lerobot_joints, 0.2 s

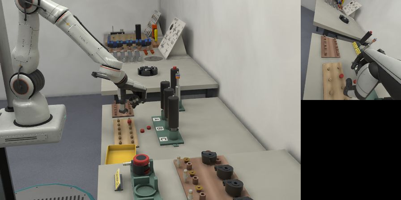R joints 16 5 131 -108 -48 82, 507 18 87, 3 3 -100, 66 75 4, 24, tips 24 34 156, 24 97 157, 9 62 105, -14 57 94, -30 55 85. Torso joints 397. Base. Camera 425 -1483 701, 11 93 -35, 99 -13 -3
{"j1.pos": 15.7, "j2.pos": 5.5, "j3.pos": 131.3, "j4.pos": -107.7, "j5.pos": -48.0, "j6.pos": 81.8, "grip.pos": 18, "thumb_x.pos": 23.6, "thumb_y.pos": 34.0, "thumb_z.pos": 155.6, "index_x.pos": 24.0, "index_y.pos": 96.6, "index_z.pos": 156.7, "middle_x.pos": 9.0, "middle_y.pos": 61.8, "middle_z.pos": 105.5, "ring_x.pos": -13.9, "ring_y.pos": 57.1, "ring_z.pos": 94.1, "little_x.pos": -30.1, "little_y.pos": 55.1, "little_z.pos": 84.7, "t1.pos": 397.1, "forward.pos": 0.0, "left.pos": 0.0, "turn_left.pos": 0.0}

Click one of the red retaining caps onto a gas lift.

{"j1.pos": 15.8, "j2.pos": 6.8, "j3.pos": 132.0, "j4.pos": -106.3, "j5.pos": -46.7, "j6.pos": 78.9, "grip.pos": 17, "thumb_x.pos": 23.6, "thumb_y.pos": 34.1, "thumb_z.pos": 154.9, "index_x.pos": 24.2, "index_y.pos": 94.6, "index_z.pos": 156.9, "middle_x.pos": 9.0, "middle_y.pos": 61.8, "middle_z.pos": 105.6, "ring_x.pos": -14.1, "ring_y.pos": 57.8, "ring_z.pos": 93.5, "little_x.pos": -29.8, "little_y.pos": 55.0, "little_z.pos": 84.8, "t1.pos": 397.2, "forward.pos": 0.0, "left.pos": 0.0, "turn_left.pos": 0.0}
